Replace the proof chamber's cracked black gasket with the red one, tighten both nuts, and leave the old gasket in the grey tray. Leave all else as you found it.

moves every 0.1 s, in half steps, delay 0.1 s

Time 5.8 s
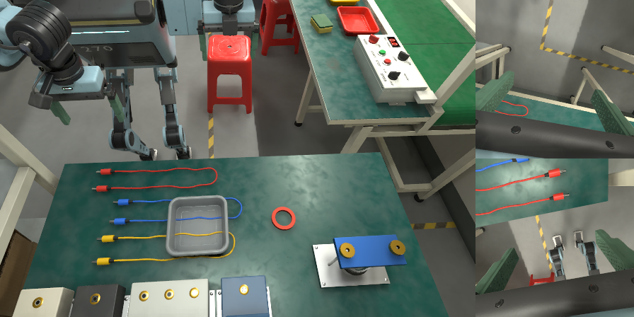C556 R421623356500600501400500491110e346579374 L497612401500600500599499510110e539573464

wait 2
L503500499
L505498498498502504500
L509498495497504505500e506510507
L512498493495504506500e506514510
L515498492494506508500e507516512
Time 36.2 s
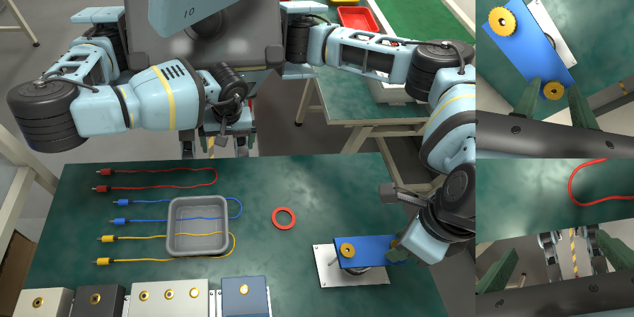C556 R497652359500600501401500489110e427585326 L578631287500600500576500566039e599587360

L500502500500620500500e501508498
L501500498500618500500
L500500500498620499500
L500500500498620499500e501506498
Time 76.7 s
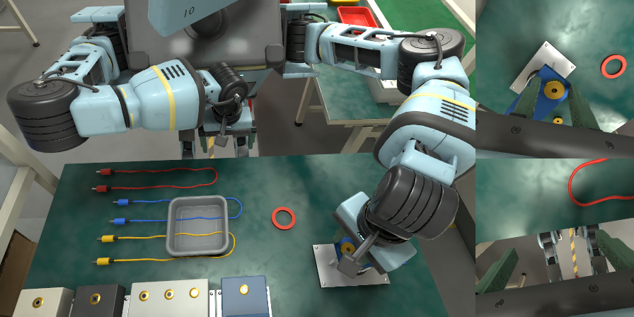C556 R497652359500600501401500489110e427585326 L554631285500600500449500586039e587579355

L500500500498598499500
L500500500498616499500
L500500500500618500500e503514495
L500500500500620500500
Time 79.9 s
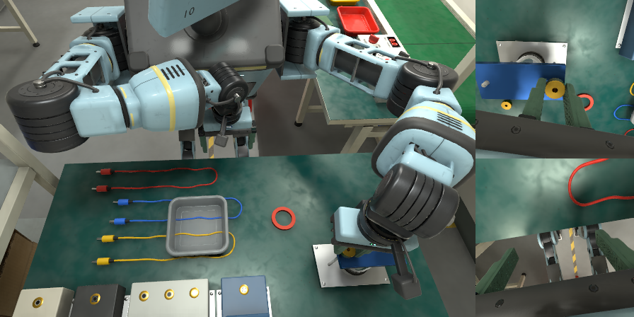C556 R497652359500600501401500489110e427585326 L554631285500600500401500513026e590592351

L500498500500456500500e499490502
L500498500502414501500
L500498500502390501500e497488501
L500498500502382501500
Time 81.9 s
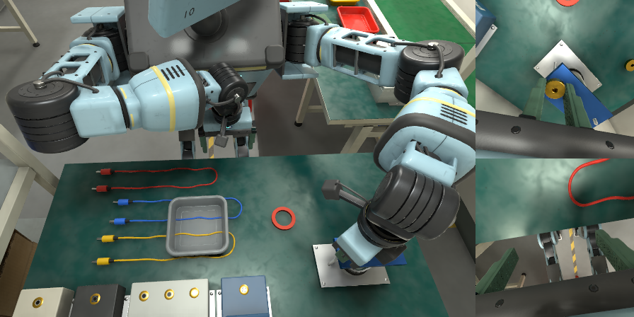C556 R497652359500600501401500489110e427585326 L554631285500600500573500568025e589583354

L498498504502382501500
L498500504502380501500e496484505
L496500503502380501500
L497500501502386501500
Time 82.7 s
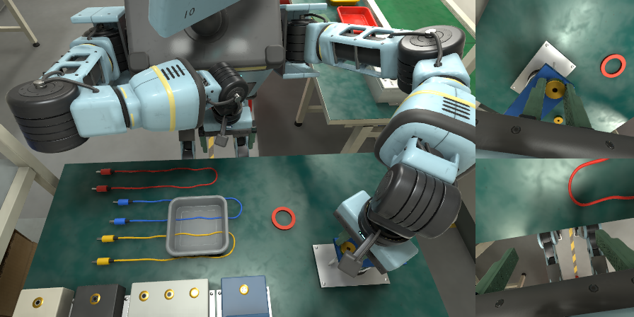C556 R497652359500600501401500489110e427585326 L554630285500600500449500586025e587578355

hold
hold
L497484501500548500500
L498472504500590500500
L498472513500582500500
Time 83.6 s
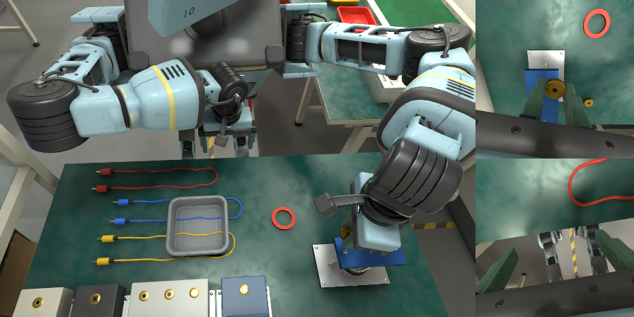C556 R496652359500600501401500489110e427585326 L554625292500600500526500597025e590578358

L498522552500608500500e540520523
L497528549500608500500e536520522
L497536545500608500500e532524517
L497540539500608500500e529530514
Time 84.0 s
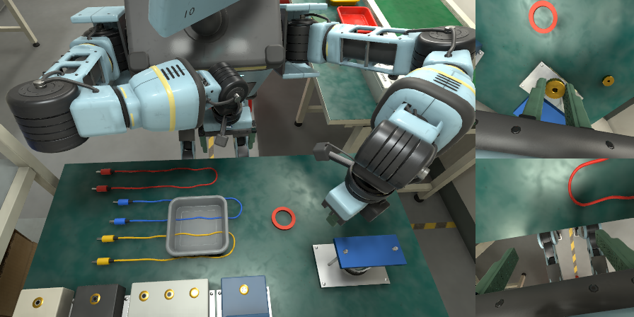C556 R497652359500600501401500489110e427585326 L553631302500600499588500547025e599581363

L498546537500610500500e525530512
L498548532500610500500
L498550528500608500500
L499550526500608500500e517534506
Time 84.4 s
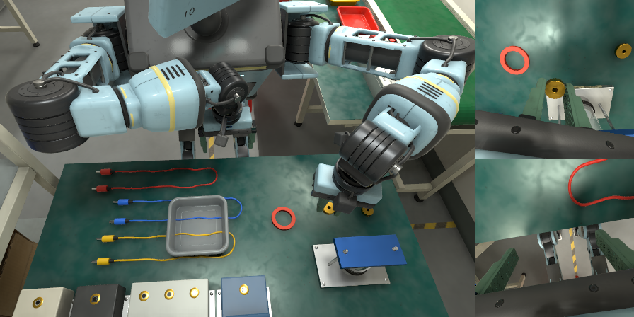C556 R497652359500600501401500489110e427585326 L552641310500600500595500468025e604588365

L498548523500606500500e514526507
L498544519500598500500e511522505
L499544517500590500500e511524505
L500540509498580499500e506524501
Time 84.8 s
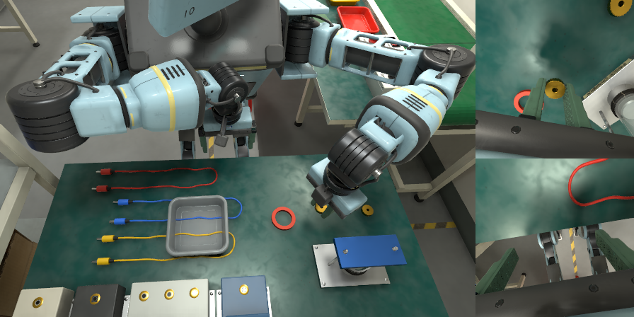C556 R496652359500600501401500489110e427585326 L551651314500600500546500411025e608594367

L501534503498566499500e504518500
L500528500500540500500
L500524500
L500514500500502500500
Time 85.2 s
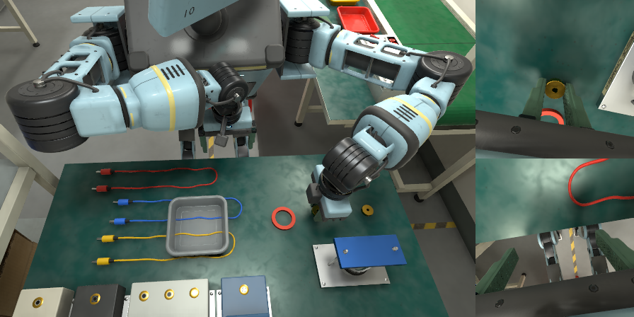C556 R497652359500600501401500489110e427584326 L551658315500600500508500400025e609598367

hold
hold
L500500500
L500504500
L500508500
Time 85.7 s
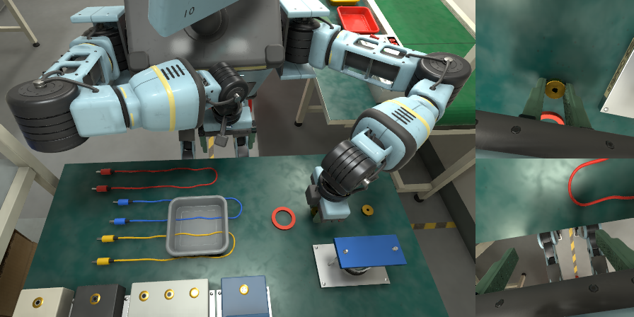C556 R497652359500600501401500489110e427585326 L551660315500600500507500400025e609599367

L500510500
L498510499
L500500500
hold
hold
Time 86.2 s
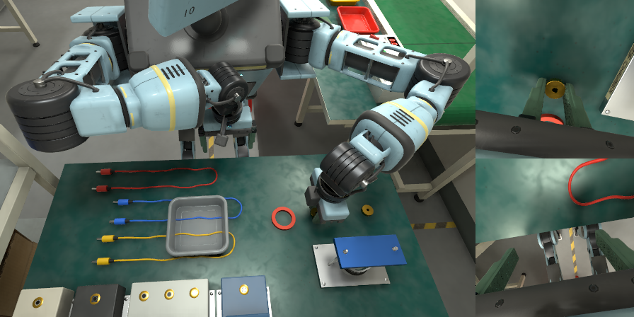C556 R497652359500600501401500489110e427585326 L551661315500600500508500400025e608600366

hold
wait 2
L500500500500500500517
hold
hold
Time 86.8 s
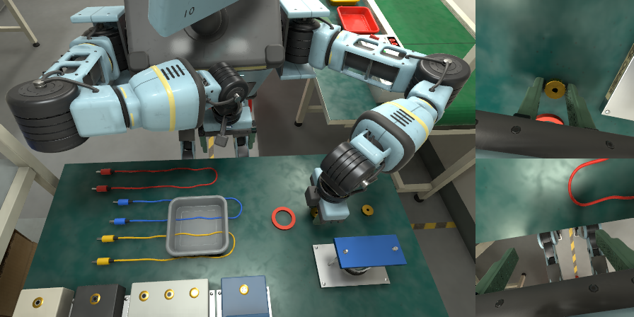C556 R497652359500600501401500489110e427585326 L552661315500600500508500400040e609600366

hold
hold
L500484500
L500462500500500500504
L502436496
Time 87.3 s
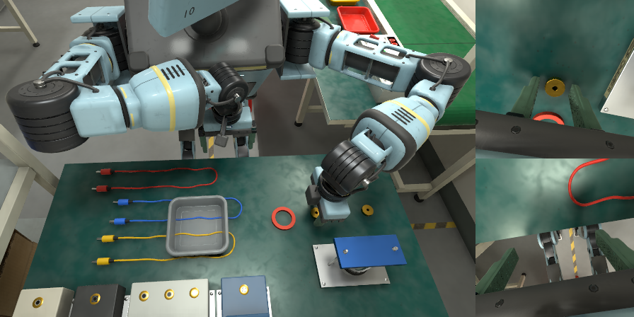C556 R497652359500600501401500489110e427585326 L552658315500600500508500400045e609600367

L504418491500500500507
L508408484e489460499
L512404475500500500508e484454497
L520410458
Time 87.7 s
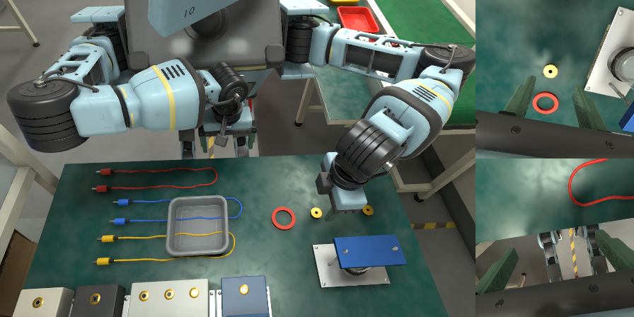C556 R497652359500600501401500489110e427585326 L553640313500600500508500400060e607593367

L528428440500500500508
L536448424
L540464415500502500505
L538474419e458488467
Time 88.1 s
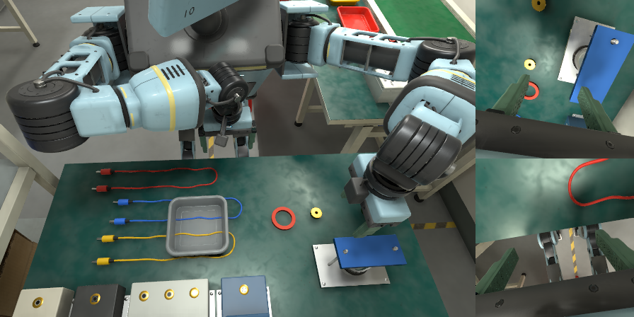C556 R497652359500600501401500489110e427585326 L560626299499600500508500400074e602587363

L534480428e457488469
L522488453
L510498478
hold
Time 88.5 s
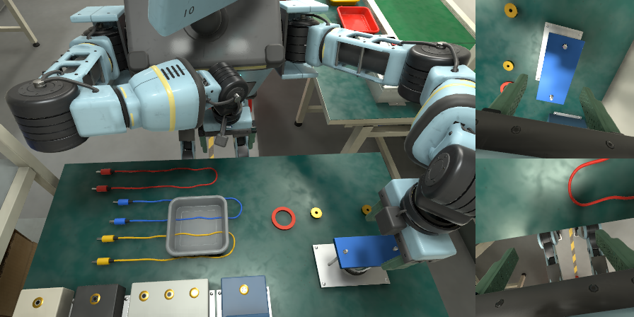C556 R496652359500600501401500489110e427584326 L566622286499600501507501400074e593585356

hold
L500504500
L500522500
L498540499
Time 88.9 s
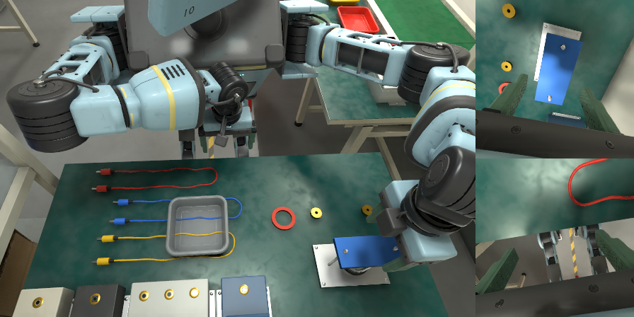C556 R496652359500600501401500489110e427584326 L566623286500600500507500400074e593585356

L499546497
L498542499
L500536500
L500526500
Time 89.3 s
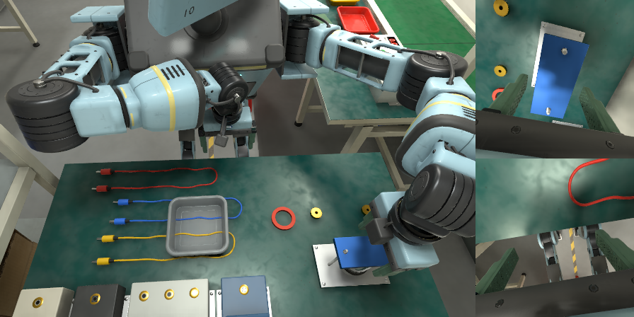C556 R497652359500600501401500489110e427584326 L566632286500600500507500400074e595590356

L500514500
L500504500
hold
L500500500500500500477
hold
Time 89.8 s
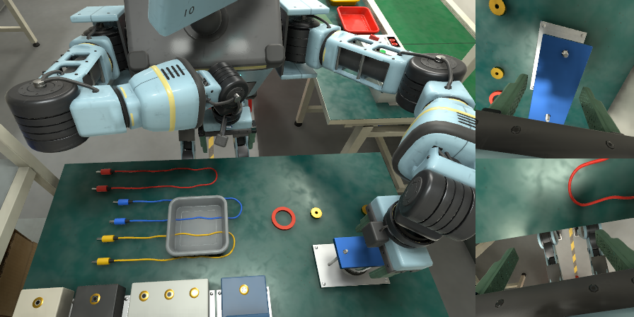C556 R496652359500600501401500489110e427584326 L566635286500600500507500400074e596592356

hold
hold
L500500500500500500493
hold
L500500500500500500504
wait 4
L500486500
L500472500e493478501
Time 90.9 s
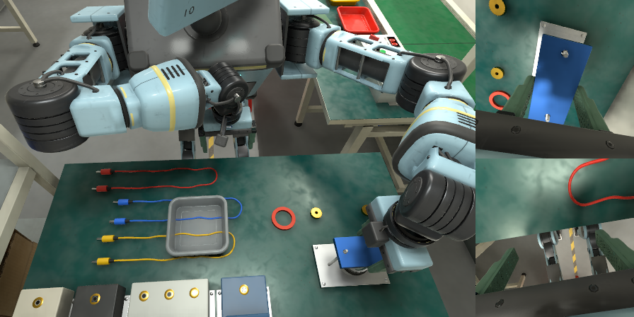C556 R497652359500600501401500489110e427584326 L566635286500600500507500400055e596592356

L500460500e492476503
L499460506
L497472530
L497486558
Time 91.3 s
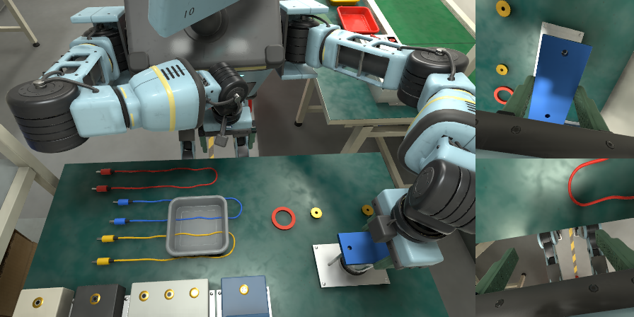C556 R496652359500600501401500489110e427585326 L566628286500600500507500400055e595588356

L498510579
L498530588e558512554
L497542587e554516554
L495546586e546520548
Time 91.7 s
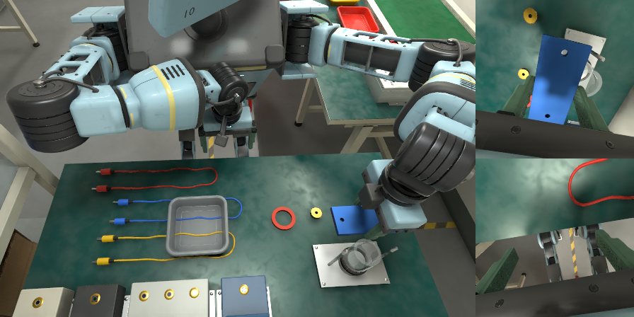C556 R497652359500600501401500489110e427585326 L565629302500600499507499400055e605589366

L497550587e543524549
L497550585e540526550
L498552583e536524550
L496550582501498498500
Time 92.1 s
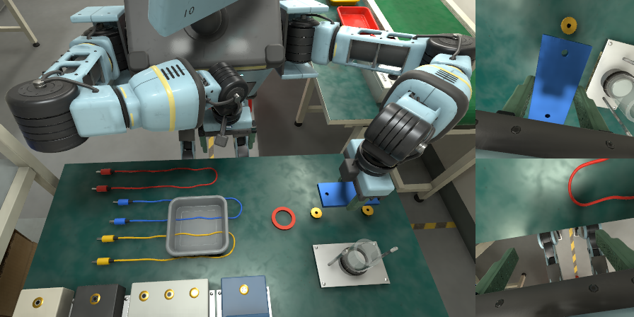C556 R497652359500600501401500489110e427584326 L564640320500600500507500400055e615594377

L495550582
L496552580502500501500
L497552563
L498550541
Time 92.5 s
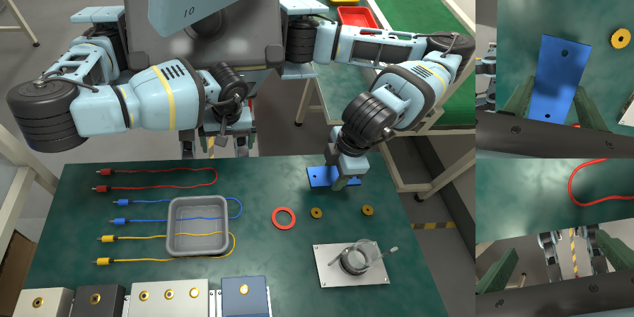C556 R496652359500600501401500489110e427585326 L562651338500600500508500400055e621600387

L499542522
L500530509
L500514500
hold
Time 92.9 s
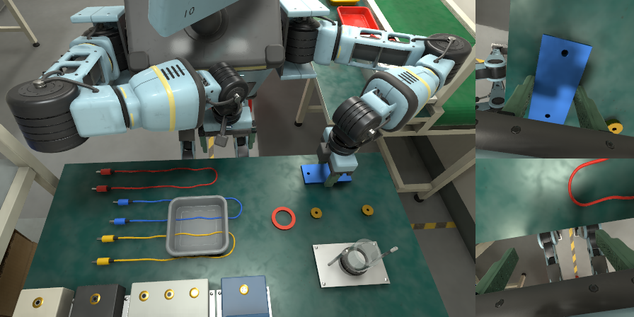C556 R497652359500600501401500489110e427585326 L562660344500600500507500400055e623604391

hold
hold
L500500500500500500519
hold
hold
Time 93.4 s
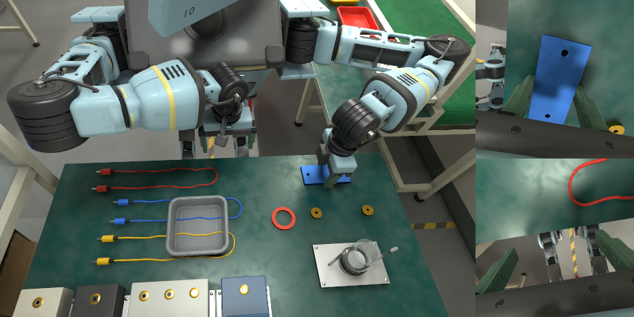C556 R497652359500600501401500489110e427585326 L562661343500600500507500400058e623604391

hold
L500490500
L500470500
L501450485e494476493
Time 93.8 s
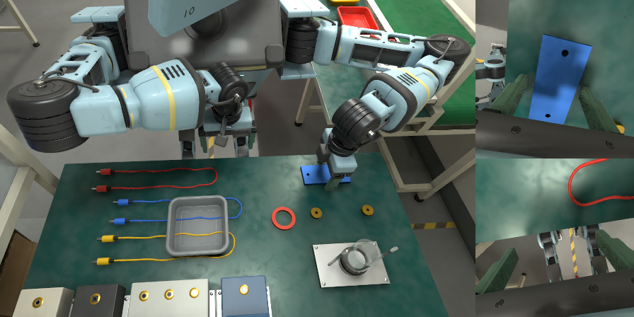C556 R497652359500600501401500489110e427585326 L562660343500600500507500400074e623604391

L504438460e488468479
L504436435e479470461
L503440419e474472452
L503444409e465470444
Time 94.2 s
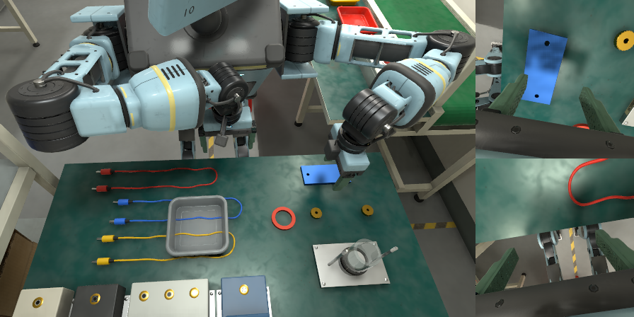C556 R496652359500600501401500489110e427585326 L563648336500600500508500400074e620598386

L504446407e464474445
L504450407498500499497e459474445
L504456402e454476443
L504466398e449482440
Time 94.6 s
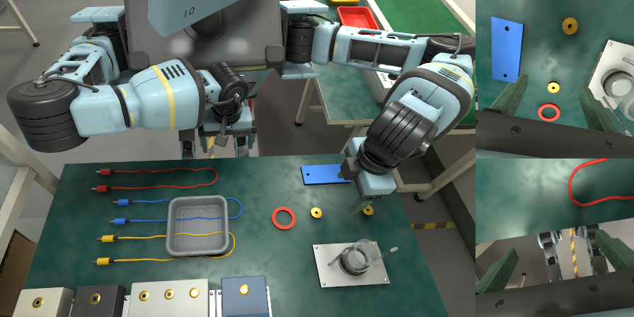C556 R497652359500600501401500489110e427584326 L564636316500600501507501400071e612592374

L505476396e441486437
L504484402e441490443
L505490414e442494448
L504494440
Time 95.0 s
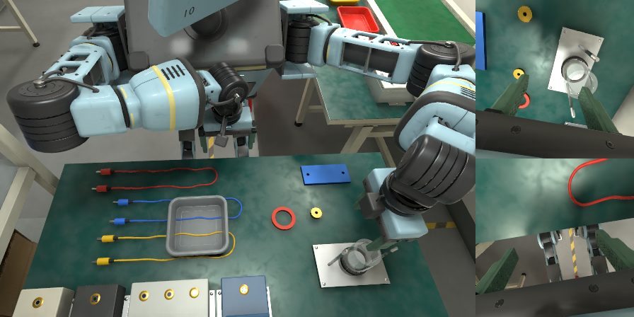C556 R497653359500600501401500489110e427585326 L565630294500600501508501400071e600589361

L503498475
L503502495
hold
hold
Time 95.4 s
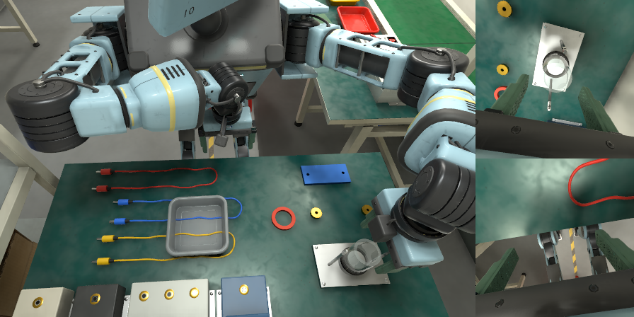C556 R497652359500600501401500489110e427584326 L566629286500600500508500400071e595588356

hold
L500520500
L499540497
L499548497
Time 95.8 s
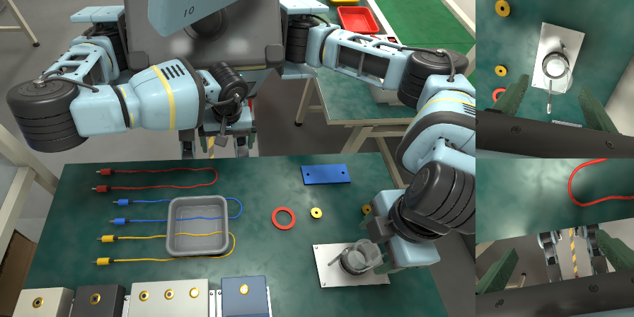C556 R496652359500600501401500489110e427584326 L566632286500600500508500400071e595589356

L501542498
L500534500
L500526500
L500516500
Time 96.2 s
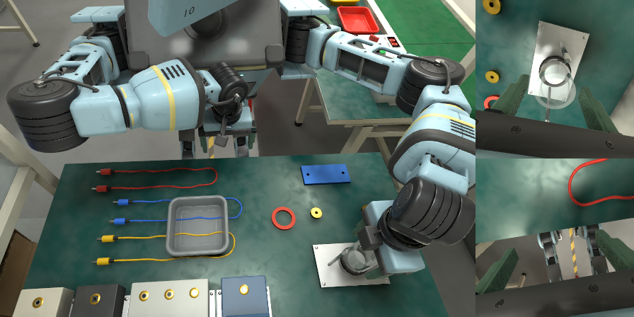C556 R497652359500600501401500489110e427584326 L566640286500600500507500400071e597593356

hold
hold
L500500500500500500476
hold
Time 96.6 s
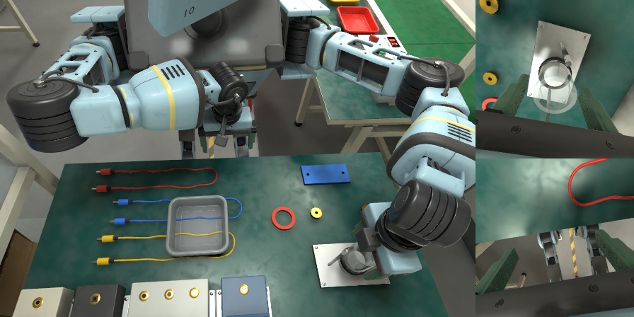C556 R497652359500600501401500489110e427584326 L566642286500600500508500400071e597595356

hold
hold
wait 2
L500474500500500500495
L499452506e496470505
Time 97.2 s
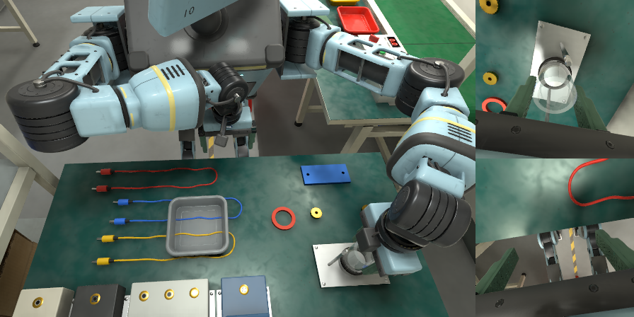C556 R497652359500600501401500489110e427584326 L566642286500600500508500400051e597595356

L501458531
L505482560
L510508578
L508528586
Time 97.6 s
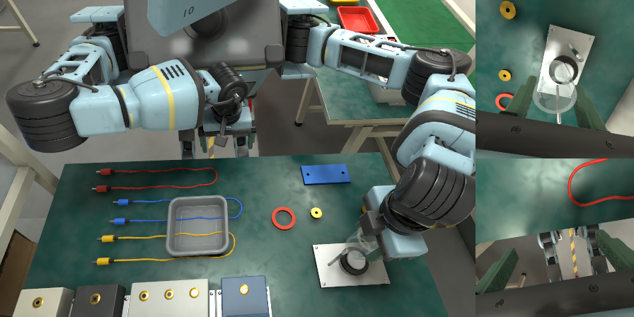C556 R496652359500600501401500489110e427584326 L566634292501600499508499400051e601591360

L506540587
L506544580e547518555
L506550562
L504548544
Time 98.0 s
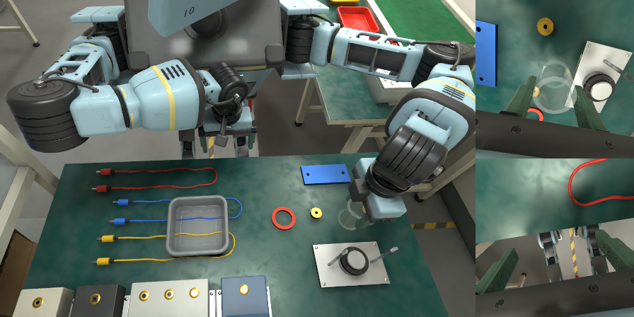C556 R497652359500600501401500489110e427585326 L567642310500600499508499400051e612595373

L501540521
L501530507
L500516500
hold
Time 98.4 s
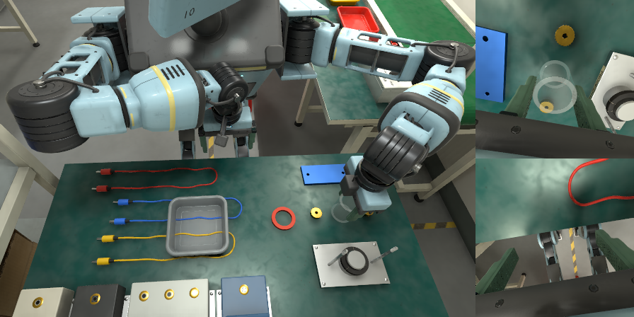C556 R497652359500600501401500489110e427585326 L568651316500600500507500400051e615599377

hold
hold
L500500500500500500521
hold
hold
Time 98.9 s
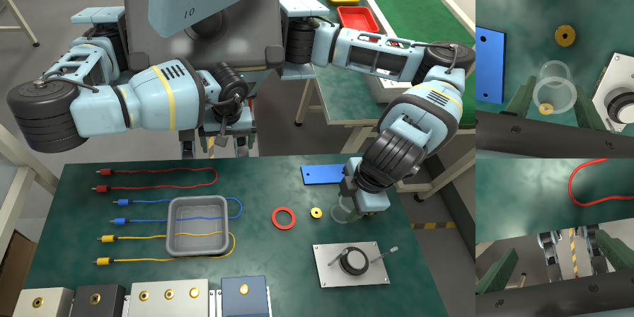C556 R497652359500600501401500489110e427585326 L568651316500600500508500400051e615599377

hold
hold
hold
L500492500
L500476500
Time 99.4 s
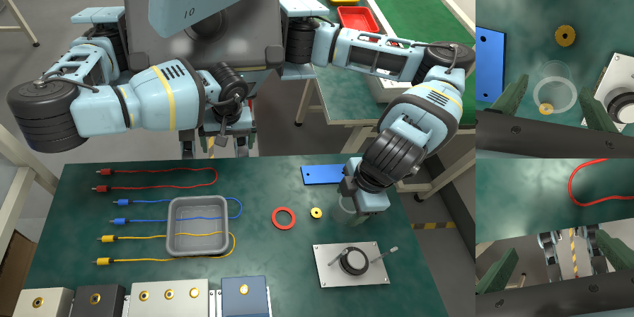C556 R497652359500600501401500489110e427585326 L568651316500600500508500400072e615599377

L500462500
L500454500
L500458480e486476487
L498464444
